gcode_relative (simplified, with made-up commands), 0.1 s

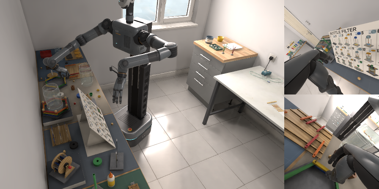R 494 -420 61, 1 -1 -100, -87 50 -1, 20, tips 17 29 123, 25 65 125, 6 65 124, -13 40 66. L 545 341 271, -1 1 -100, -87 -50 0, 96, tips 17 13 122, 29 -106 123, 6 -107 125, -18 -107 121. Base. Camera 1332 1135 1143, -64 -47 -61, -63 78 6

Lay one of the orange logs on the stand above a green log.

T1 G91 G1 X-4.3 Y-0.7 Z7.5 A0.0 B0.2 C-3.6 S20.2
